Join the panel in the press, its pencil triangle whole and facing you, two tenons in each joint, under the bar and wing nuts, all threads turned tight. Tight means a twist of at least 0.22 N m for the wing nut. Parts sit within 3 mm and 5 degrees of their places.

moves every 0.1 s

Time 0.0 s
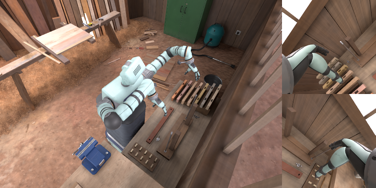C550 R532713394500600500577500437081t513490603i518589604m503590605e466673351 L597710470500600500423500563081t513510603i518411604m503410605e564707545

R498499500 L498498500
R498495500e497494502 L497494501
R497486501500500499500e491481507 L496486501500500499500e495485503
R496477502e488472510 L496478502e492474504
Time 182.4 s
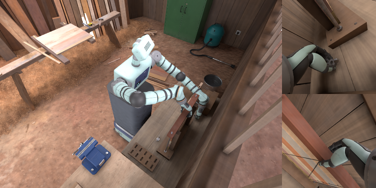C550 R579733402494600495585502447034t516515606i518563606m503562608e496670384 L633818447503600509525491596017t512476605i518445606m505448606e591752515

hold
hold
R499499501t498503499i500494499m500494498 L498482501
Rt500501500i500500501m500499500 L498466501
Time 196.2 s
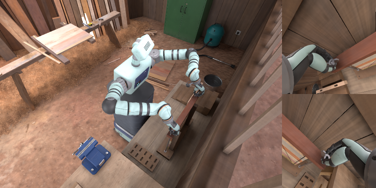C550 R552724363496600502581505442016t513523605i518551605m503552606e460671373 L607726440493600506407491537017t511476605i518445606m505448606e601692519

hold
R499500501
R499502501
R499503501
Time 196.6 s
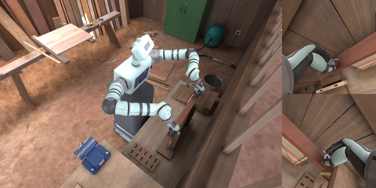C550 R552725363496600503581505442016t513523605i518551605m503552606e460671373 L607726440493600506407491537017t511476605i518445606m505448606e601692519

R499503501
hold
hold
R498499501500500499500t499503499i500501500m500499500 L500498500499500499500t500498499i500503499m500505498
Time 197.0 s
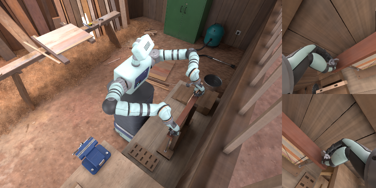C550 R552726363496600502581505442016t513523605i518551605m503552606e460671373 L607726440493600506407492537017t511476605i518445606m505448606e601692519

R497498502499500499500t500501500i500501500m500499500 L501498500499500498500t500499500i500501500m500502500
R497498503499500499500t500499500m500500499 L502497500499499498500t500499500i500499500m500499500
R498498502499500498500t500498500m500500499 L502497500498499498500t500499500i500497500m500497500
R499498502499500498500t500497500i500500499m500500499 L501497500498500497500t500499499i500496500m500496500
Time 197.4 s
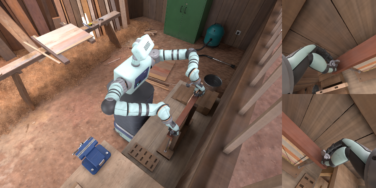C550 R551726363498600501581502442019t513522605i518554606m503555606e459671373 L608726439496600503407495536022t511480606i518444605m505447606e601692520

R499497503499500498500t500497500i500501500m500501500 L502497501499500497500t500499499i500496500m500496500
R499497504499500498500t500495500i500505500m500504500 L502498501499500498500t501502499i500494500m500493500
R500497505499500498500t500492499i500511499m500510499 L502497502498500498500t501506499i500490500m500489500
R503497506t500488499i499516499m501513498 L503497504498500497500t502512499i500486500m499485500
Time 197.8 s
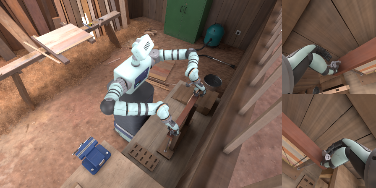C550 R552726364501600500581499442032t513516605i518560605m503561606e458672373 L609725439500600501407500536036t512486605i518436605m505438606e602692520

R505497507499500499500t500485499i500517499m501518498e507495503 L504498505t502518499i500484500m499483500
R508497507498500498500t500487500i500514500m500514500 L506498505499500498500t501513500i500490500
R511497507t500492500 L507497506498500498500t500506500m499493499
R516497506499500499500m500503501 L508497506498500498500
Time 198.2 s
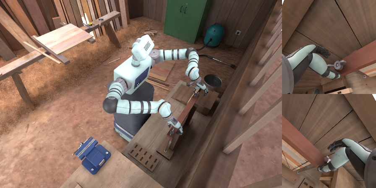C550 R556725367503600498581496442062t513502605i518577605m503577605e461670374 L612725441503600499407503536063t513500604i518424606m504424605e602693523

R521497504499500498500i500501500 L511497505499501497500t500498500
R525498495499498499500 L515498501499505498500
R526498484500495499500 L517499495500508500500t500499500
R516499476500494499500 L514499487500510500500
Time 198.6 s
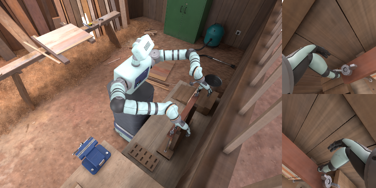C550 R567725363504600498584495446063t513502605i518577605m504577605e471670374 L619725440504600498410505544064t512500604i518424606m503423605e603697525

R502499471500494499500 L508499482500510500500
R488498475500494499500 L500498479500510500500e499512483
R480498483499494499500 L493498478499510499500t501497501
R478498493499493500500 L486499482499510499500t502496501
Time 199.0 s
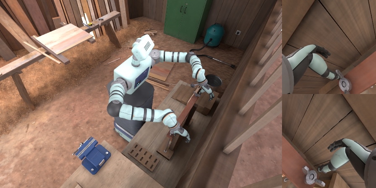C550 R562725353505600497589494454063t513502605i518577605m504577605e466675372 L618725431504600497419505558064t510500604i518424606m503423605e603701519

R478499500500493500500 L481499488500510500500t503496501
R481498507500494500500 L479499495500510500500t504497500
R483499513500494500500 L478499501499510500500
R488499519500494500500 L480498509499510500500t505500500
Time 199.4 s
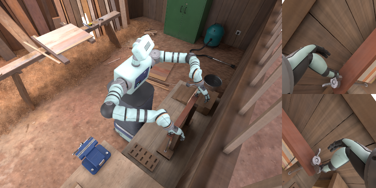C550 R555725356505600498593494463061t512504605i518577605m504577605e457676371 L610725429504600496429505570058t512494605i518424606m503423605e603702518

R495498522500494500500t500498499 L484499515500510500500t504502500
R504498523500494500500 L494499519500510500500t503504500
R512499521500494500500t501497499e514495502 L502499520500510500500
R518499515500494500500t502498500 L510499516500510500500t499505500
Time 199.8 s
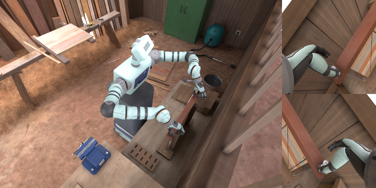C550 R557725365505600498596494472064t510501604i518577605m504577605e458675371 L608725436504600496441506580060t517496605i518424606m503423605e604704526

R520498507500494500500 L515499511500510501500t498505499
R519498499500494500500t503501501 L517499503500510501500t496504499
R516499492500494500500t503502501 L516499495500511500500t495503499
R510499486500494500500t502504501 L512499488500511499500t494501500
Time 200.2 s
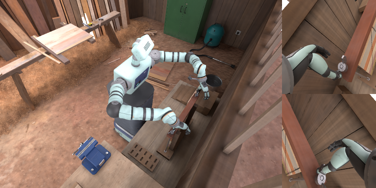C550 R565725363505600499598495481067t515497604i518577605m504577605e466676371 L615725436502600495454505589066t516502604i518424606m503423605e605708528

R503499483500494500500t501506501 L507500483500510500500t494498500
R495499483500494500500t498506500 L499499480500510500500
R487499485500494499500t496505500 L491499480500510500500t497495500
R481499492500494499500t494503500 L483498484500510499500t499495501
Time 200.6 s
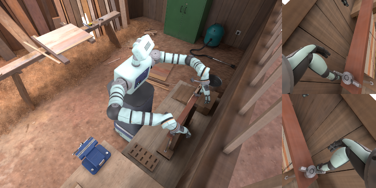C550 R563725357506600500599495490060t518504605i518577605m504577605e465680369 L614725428501600496468504595065t509501604i518424606m503423605e604709521

R478500499500494500500t493501500 L478498489499510499500t501495501
R479500507500494500500t493499500 L476498497499510500500
R481501513500493500500t493495499 L476498504500510500500t504496501
R487501519500493500500t496493499 L479499511500510500500t505497500
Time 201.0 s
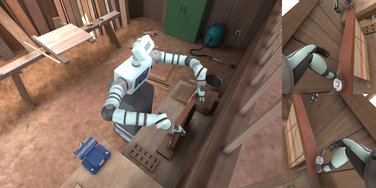C550 R555725360505600500600495500058t509506605i518577605m504577605e457681369 L605725427502600495484505599060t508496605i518424606m503423605e604711519

R495499522500494500500t499494499 L485499517500510500500t507499500
R504498522500494500500t502495499 L494499521500510500500t507501500
R512498520500494500500t503496500 L503499522500510501500t506503500
R518498514500494500500t505497500e521499500 L510499517500510501500t503505500
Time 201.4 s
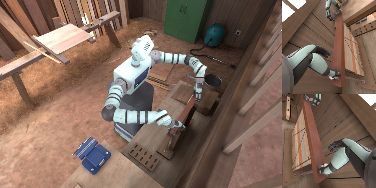C550 R558725368505600500599495509065t508499603i518577605m504577605e459681369 L603725434500600495500505600057t516493605i518424606m503423605e605712526

R519498507500494500500t506500501e522498501 L514499512500510500500t501506500
R512499503t506502501e515501500 L510499506500506500500t499506500
R504499501t504504501e507503499 Lt497505499
R500498501t502505501e504500500 Lt496504499
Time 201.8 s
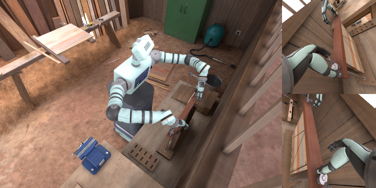C550 R562726369505600501599495513067t514497604i518577605m504577605e464681369 L606725436500600495507505600063t517499605i518424606m503423605e605714527

Rt501506501 L499499501t495503499
Rt500507501 Lt495502500
R501499500500499500500 L501499501500501500500t495501500
R506499496500497500500t499506500 L507499498500505500500t496500500
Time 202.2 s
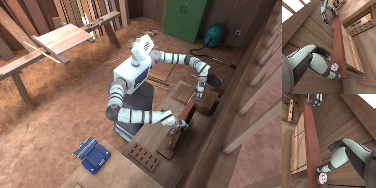C550 R563725369505600501599495514064t515501605i518577605m504577605e464680369 L606725436500600495508505600064t514500604i518424606m503423605e605714527

R511499490500495500500t498506500 L512499494500508500500t496499500
R508499485500494500500 L511499489500510500500
R501499483500494500500t497504500 L506499484500511500500t496498500
R491499484500494500500t496502500 L497498482500511500500
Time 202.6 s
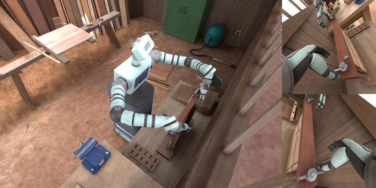C550 R565725362505600502597495523059t516506605i518577605m504577605e469683368 L610726431498600495524505597065t512501604i518424606m503423605e604714520

R484499488500494499500t495500500 L488498483500510499500t497497500
R480500494500494499500 L481498487499510499500t499496500
R478500501500493500500t495497499 L477499493500510500500
R479500509500493500500t496495499 L477499501500510500500t502495500
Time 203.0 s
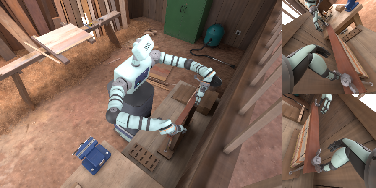C550 R557726361505600502594495532058t510507605i518577605m504577605e463685367 L603726426498600495538505592064t508500604i518424606m503423605e602714513

R483499516500494500500t499494499 L477498509500510500500t503496500
R491498521500494500500t500494500 L482498516500510500500t504496501
R498498524500494500500t502495500 L488498521500510500500t505497501
R506498522500494500500t504497500e512497501 L497499523500510500500t506499501
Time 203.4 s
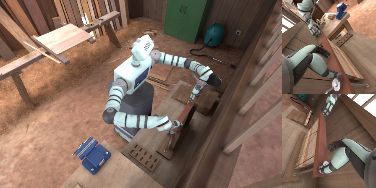C550 R554726369505600502591495541065t508500604i518577605m504577605e459685367 L596725432498600496553505585058t510494604i518424606m503423605e603715516

R513498518500494500500t505499500 L505499522500510501500
R518498511500494500500t506501500 L512500518500510501500t505503500
R520499503500494500500t505502501 L516499511500510500500t503504500
R517499495500494500500t503503501 L518499503500510500500t501505500
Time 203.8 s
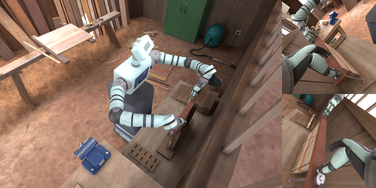C550 R562726372505600503587495549067t515497604i518577605m504577605e467685367 L601725438497600496565505576058t517494605i518424606m503423605e603715519

R512499489500494500500t500505501 L516500496500510500500t499505499
R505499484500494500500e516514498 L511500488500507500500t497505499
R497500482500494500500t494505500e510517496 L505499483500503500500t496504499
R489500483500493500500t493503500e502513496 L498499481t495503500
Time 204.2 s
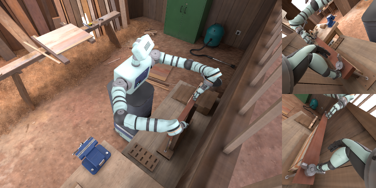C550 R563726365504600504582495557060t518505605i518577605m504577605e474690367 L606726433496600496571506570064t516500604i518424606m503423605e601713511

R483500488500494499500t493500499e495511496 L490499482t495501500e495499488
R479500494t492498499e487510496 L484498487500500499500t495499500e495502488
R478500500500499500500t494496499 L480498493t496496500
R480499509500499500500t497495499 L478498501t497495500
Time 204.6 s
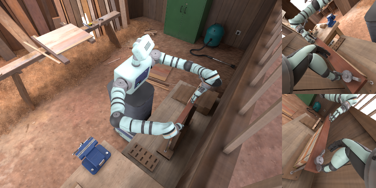C550 R556726364504600504579494561059t509506604i518577605m504577605e468693365 L599726428496600496571505570066t510502604i518424606m503423605e600713506

R484499516t500495500 L480499510t499494500
R493498520t502495500 L487498518
R502498522t504496500 L493498521t503496501
R510498519t505498501 L502499521t505497501
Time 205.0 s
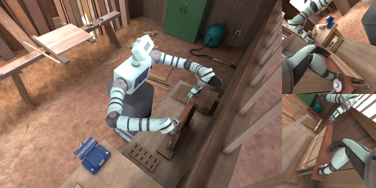C550 R554726371504600503579495561066t508499604i518577605m504577605e463692365 L595726434497600496572505570060t507496604i518424606m503423605e602716513

R515498515t506501501 L509499520t506499501
R518499507t505503501 L515499515t507501501
R520499500t504506501 L519500508t506504500
R517499492t501507501 L520500499t504505500
